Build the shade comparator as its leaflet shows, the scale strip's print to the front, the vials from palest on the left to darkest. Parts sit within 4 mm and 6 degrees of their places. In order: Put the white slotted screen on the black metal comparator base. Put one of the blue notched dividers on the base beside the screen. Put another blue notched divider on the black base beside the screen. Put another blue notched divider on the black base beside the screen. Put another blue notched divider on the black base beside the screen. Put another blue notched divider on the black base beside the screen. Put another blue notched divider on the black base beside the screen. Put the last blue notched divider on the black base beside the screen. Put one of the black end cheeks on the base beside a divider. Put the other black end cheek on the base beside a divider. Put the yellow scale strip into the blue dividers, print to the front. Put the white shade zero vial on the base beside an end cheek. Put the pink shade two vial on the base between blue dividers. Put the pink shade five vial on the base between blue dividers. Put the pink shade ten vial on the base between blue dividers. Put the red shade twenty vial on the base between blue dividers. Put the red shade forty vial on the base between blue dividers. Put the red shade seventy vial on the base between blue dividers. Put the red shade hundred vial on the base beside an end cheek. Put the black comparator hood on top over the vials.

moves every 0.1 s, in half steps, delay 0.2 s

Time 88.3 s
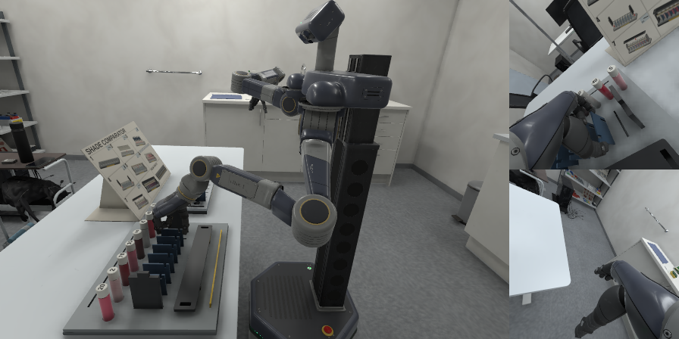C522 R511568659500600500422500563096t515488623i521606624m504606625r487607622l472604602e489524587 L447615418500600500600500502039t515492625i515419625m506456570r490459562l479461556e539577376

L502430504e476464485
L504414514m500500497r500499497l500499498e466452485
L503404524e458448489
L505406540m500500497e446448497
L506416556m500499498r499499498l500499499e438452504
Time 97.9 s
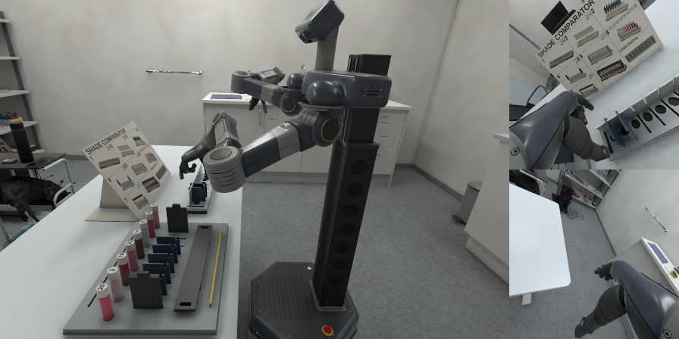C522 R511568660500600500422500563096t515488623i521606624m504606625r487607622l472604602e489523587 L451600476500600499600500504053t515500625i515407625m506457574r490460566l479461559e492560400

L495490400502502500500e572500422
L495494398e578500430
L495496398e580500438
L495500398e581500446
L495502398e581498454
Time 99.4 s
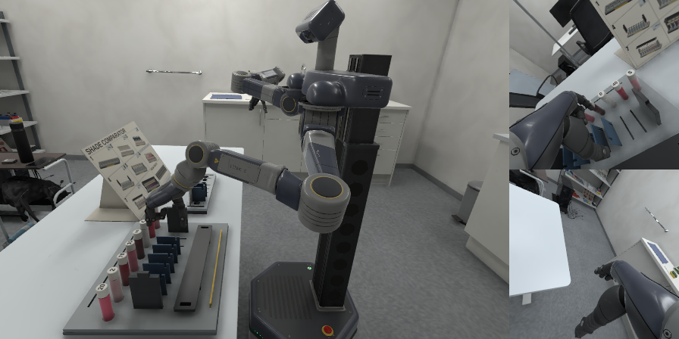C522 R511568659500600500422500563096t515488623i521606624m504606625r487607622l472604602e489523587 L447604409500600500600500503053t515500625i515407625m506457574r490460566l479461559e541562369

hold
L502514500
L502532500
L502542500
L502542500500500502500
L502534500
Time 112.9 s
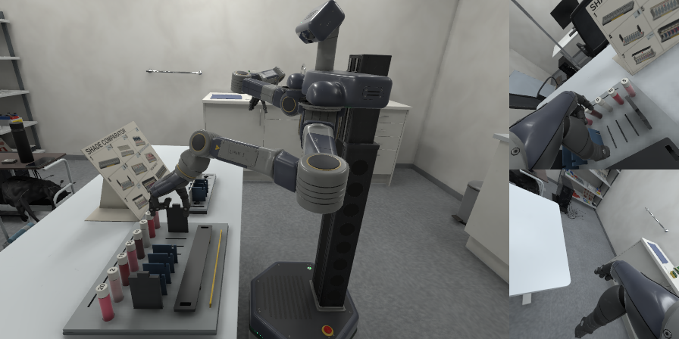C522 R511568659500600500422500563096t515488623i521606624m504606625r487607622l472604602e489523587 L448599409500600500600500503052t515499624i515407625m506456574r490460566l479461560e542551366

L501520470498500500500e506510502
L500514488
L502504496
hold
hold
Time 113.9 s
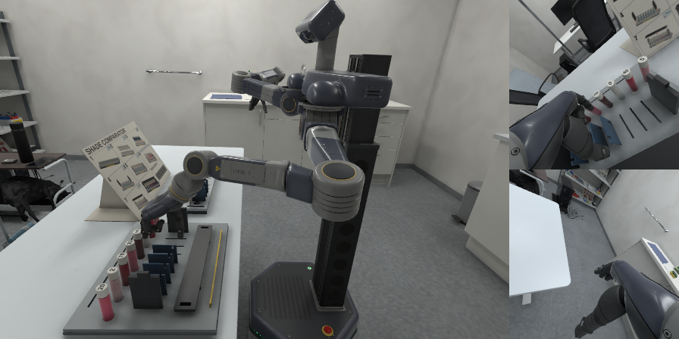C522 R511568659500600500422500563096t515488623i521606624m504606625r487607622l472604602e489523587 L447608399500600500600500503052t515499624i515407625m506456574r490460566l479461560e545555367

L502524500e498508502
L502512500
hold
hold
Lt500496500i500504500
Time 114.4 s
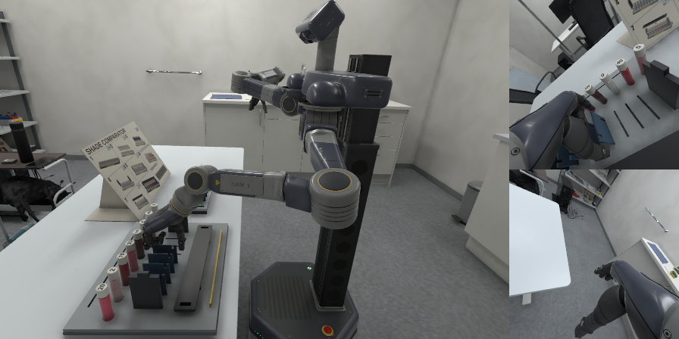C522 R511568659500600500422500563096t515488623i521606624m504606625r487607622l472604602e489523587 L447616400500600500600500503052t515499624i515407625m506456574r490460566l479461560e545558368

L502498500502500500500t500489500i500512500
Lt500489500i500512500
L502500498t500499500i500501500
Lt501494500i501505500m500500499r500500499l500500499
Lt501487499i501513499m500500497r500500497l500500497
Lt501481498i502518498l501500497
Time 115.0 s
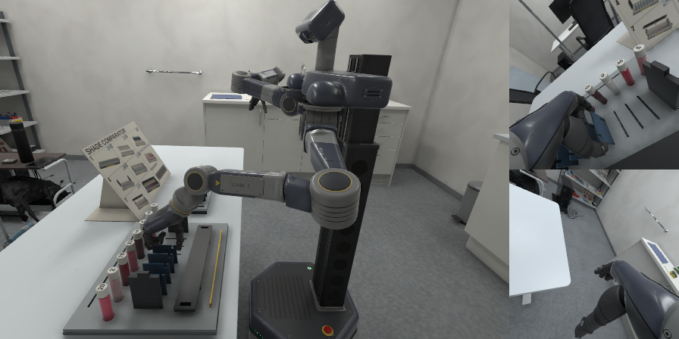C522 R511568659500600500422500563096t515488623i521606624m504606625r487607622l472604602e489523587 L447616400500600500600500503042t515492625i515415625m506456574r490460566l479461560e545558368

Lm500500497r500500497
L502496500t501480498i502520498m500500497r500500497l501499497
L502482500m500500497
L502466500m500500497r500500497l500500498
L502448504m500500497r500499497l500500498
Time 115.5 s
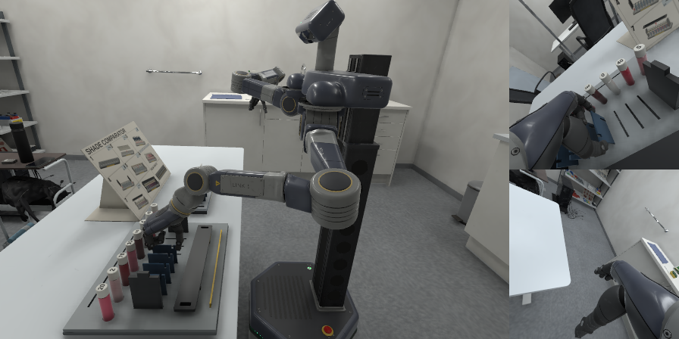C522 R511568659500600500422500563096t515488623i521606624m504606625r487607622l472604602e489523587 L447615400500600501600500503038t515490624i516417625m506456570r490460562l479460555e545558367

L502430512e488460494
L503418530m500500497r500499497l500499498e482452494
L505414548e472452497
L506424570e460454501
L506438586i501520498m500499498r500499499l500499499
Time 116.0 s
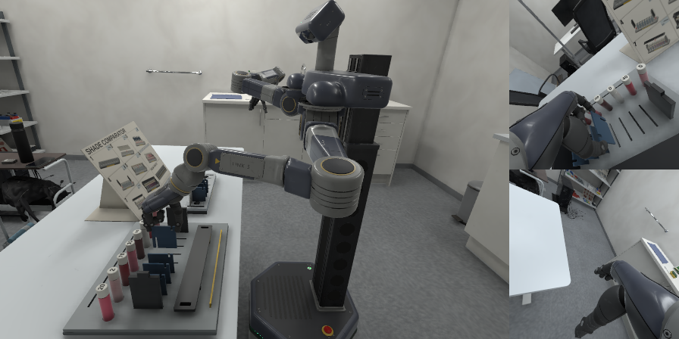C522 R511568659500600500422500563096t515488623i521606624m504606625r487607622l472604602e489523587 L447597404500600500600500503038t515490624i516417625m506456565r490459558l479460552e542547366

L505454596
L507468602e425470522
L507480604t502480498r499499499e417476530
L507488606e411482540
L507496606e409482550
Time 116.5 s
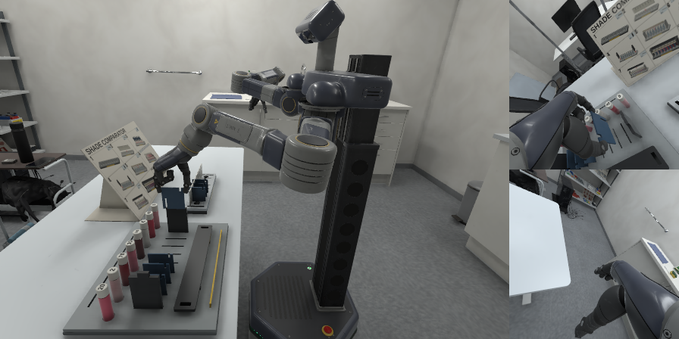C522 R511568659500600500422500563096t515488623i521606624m504606625r487607622l472604602e489523587 L449584430500600500600500503039t515490625i516417626m506455563r490458556l478459551e523538370

L507502606e408486560
L507506606e410494568
L507508606e414498576
L507510606e420498584
L509514606e428500590
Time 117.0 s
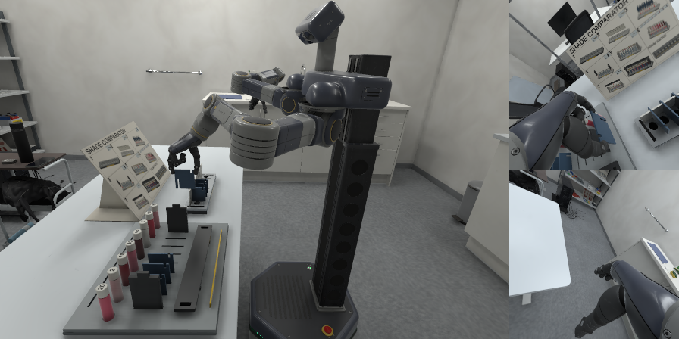C522 R511568660500600500422500563096t515488623i521606624m504606625r487607622l472604602e489523587 L450584460500600500600500503039t515490625i516417626m506455563r490457556l478458551e498535387

L507514606e435502596
L507514604e445506599
L509518602e455510599
L507518598e465512597
L506518584e476512585
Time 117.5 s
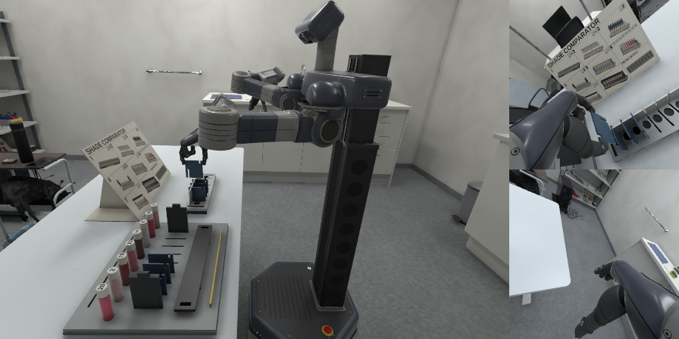C522 R511568660500600500422500563096t515488623i521606624m504606625r487607622l472604602e489524587 L451588490500600500600500503039t515490625i516417626m506455563r490457556l478458551e481536415

L506520566e484516568
L505520542e491516544
L503520520e497510524
L502512506
hold
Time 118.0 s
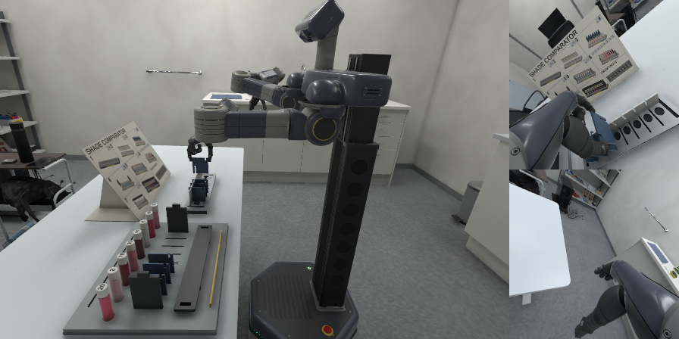C522 R511568660500600500422500563096t515488623i521606624m504606625r487607622l472604602e489523587 L452594509500600500600500503039t515490625i516417626m506455563r490457556l478458551e477539431

hold
hold
L504502500
L504506500498500500500
L502512498
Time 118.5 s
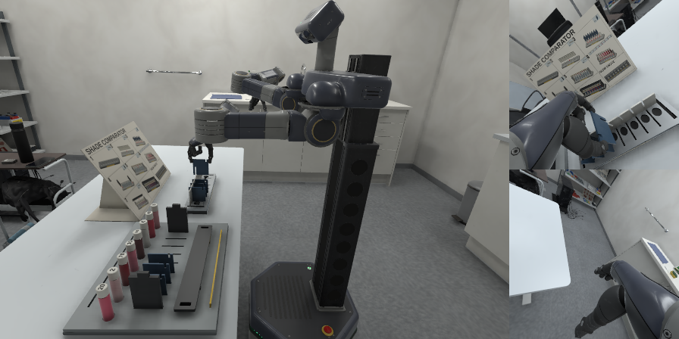C522 R511568660500600500422500563096t515488623i521606624m504606625r487607622l472604602e489523587 L452595510500600500600500503039t515490625i516417626m506455563r490457556l478458551e477540431

L502518498
L502520498
L502520498
L502518498
L502516498
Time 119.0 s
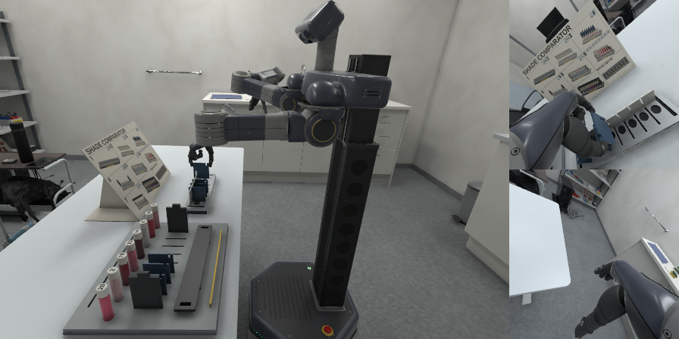C522 R511568660500600500422500563096t515488623i521606624m504606625r487607622l472604602e489523587 L452601510500600499600500503039t515490625i516417626m506455563r490457556l478458551e477542432

L502514498
L502510498
L502506498
L502504498
L502504498
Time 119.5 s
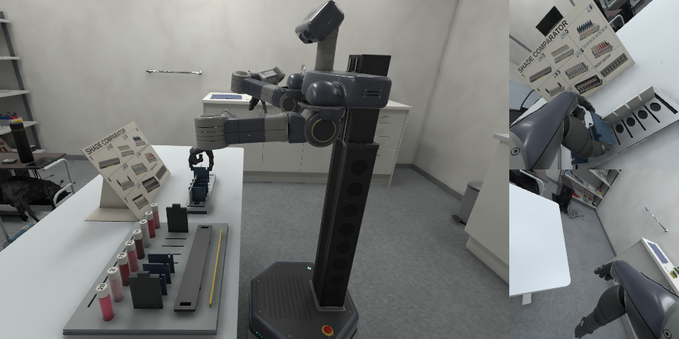C522 R511568660500600500422500563096t515488623i521606624m504606625r487607622l472604602e489523587 L452604510500600499600500503039t515490625i516417626m506455563r490457556l478458551e477545432

L502504498
L502504498
L502504498
L502504498
L502504498
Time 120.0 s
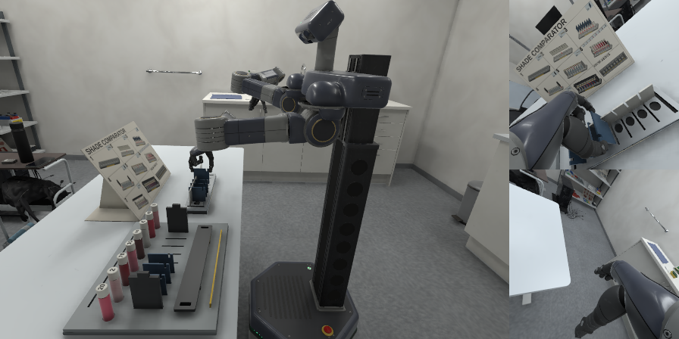C522 R511568660500600500422500563096t515488623i521606624m504606625r487607622l472604602e489523587 L452606510500600499600500503039t515490625i516417626m506455563r490457556l478458551e477545432

L502504498
hold
hold
L502498498
hold
L502502498e500496502
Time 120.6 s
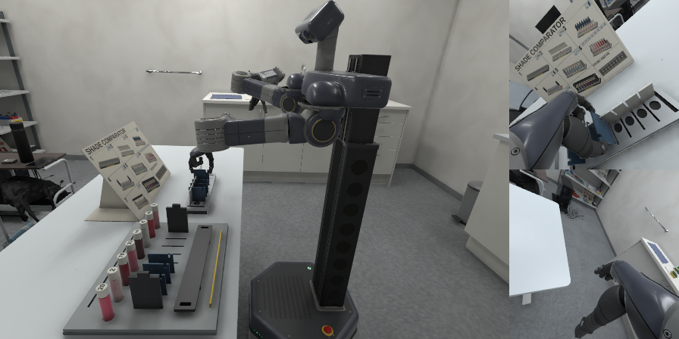C522 R511568660500600500422500563096t515488623i521606624m504606625r487607622l472604602e489523587 L452607510500600499600500503039t515490625i516417626m506455563r490457556l478458551e477546432

L500508498e500500502
L500510498e500502500
L502510498
L502508498
L502510498
L502508498
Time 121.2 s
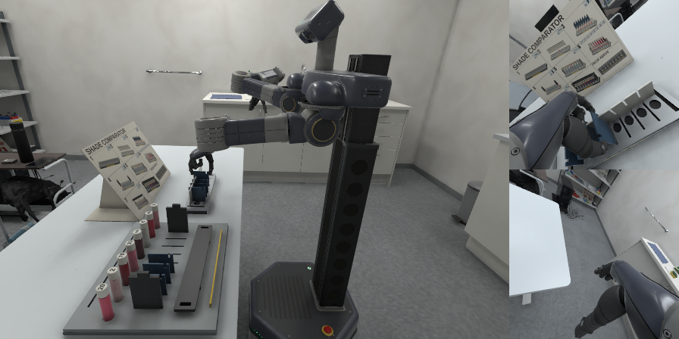C522 R511568660500600500422500563096t515488623i521606624m504606625r487607622l472604602e489523587 L452609510500600499600500503039t515490625i516417626m506455563r490457556l478458551e477547433

L502504498
L502504498
L502504498
L502504498
L502504498
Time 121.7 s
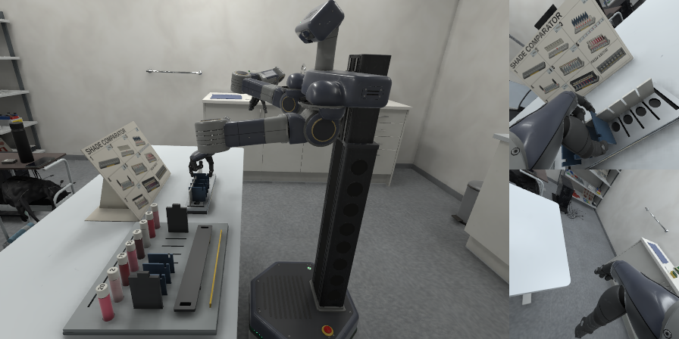C522 R511568660500600500422500563096t515488623i521606624m504606625r487607622l472604602e489523587 L452611510500600499600500503039t515490625i516417626m506455563r490457556l478458551e477548433

L502508498
L502508498
L502506498
L502504498
hold
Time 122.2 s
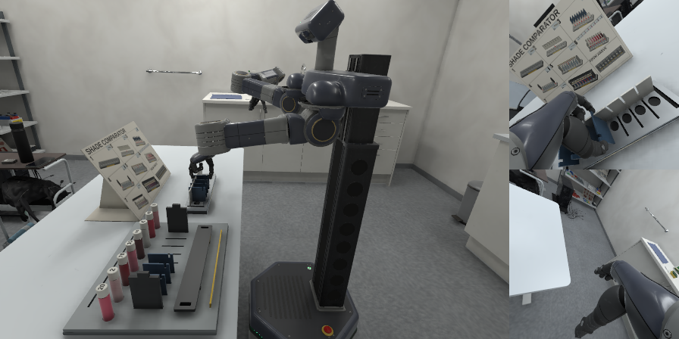C522 R511568660500600500422500563096t515488623i521606624m504606625r487607622l472604602e489523587 L452613510500600499600500503039t515490625i516417626m506455563r490457556l478458551e478549433

hold
Lt501485499i501515499
Lt500495500i500505500
Lt500501500i500499500
Lt500502500i500498500
Lt500503500i500497500
Lt500504500i500496500
Lt500507500i500493500m500501505r500500503l500500503
Lt500505500m500502507r500501504l500501503
Lm500502507r500502507l501502506
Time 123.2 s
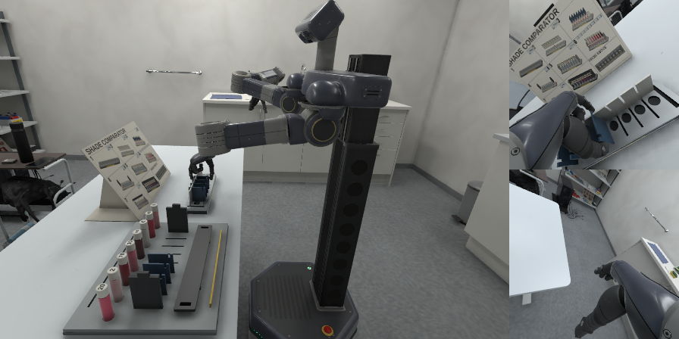C522 R511568660500600500422500563096t515488623i521606624m504606625r487607622l472604602e489523587 L452614510500600499600500503046t515495625i515412626m506455563r490457556l478458551e478549433

Lm500500506r500501504l501501503
Lm500499504r500499503l500500503
Lm500499503r500500502l500500502
L502496498r500500502
L502484498
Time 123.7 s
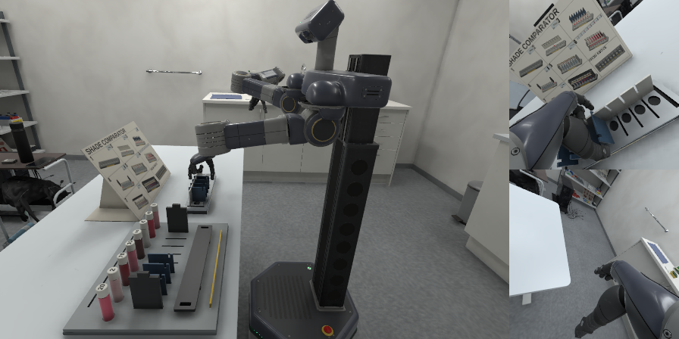C522 R511568660500600500422500563096t515488623i521606624m504606625r487607622l472604602e489523587 L452614510500600499600500503052t515499625i515408626m506457573r490458563l478460557e478549433

L502470498r500500501l501500501
L502458490r500501501e498476490
L501456478e500474482
L499460458r500501501l500501501e503476458
L500468438e510482438
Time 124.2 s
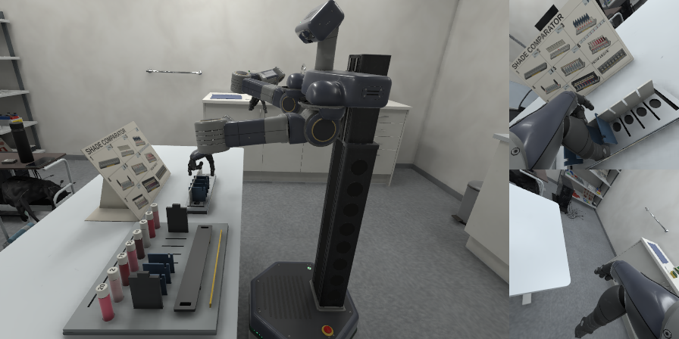C522 R511568660500600500422500563096t515488623i521606624m504606625r487607622l472604602e489523587 L452607508500600499600500503052t515499625i515407626m506456574r490459565l479460559e478545430

L498474416e518482420
L497478404e529482405
L497486400e537490401
L497488398e547490403
L497492398e557494403
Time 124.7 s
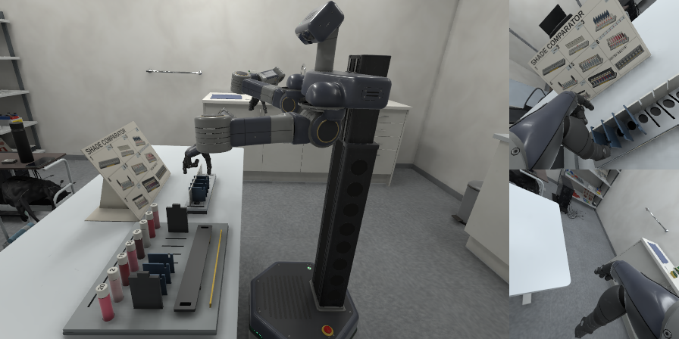C522 R511568660500600500422500563096t515488623i521606624m504606625r487607622l472604602e489523587 L451599488500600500600500503052t515499625i515407626m506456574r490460566l478461560e484540407

L497492398e565492408
L497496398e570494416
L497496398e576494422
L497496398e582492430
L497500398e586494436
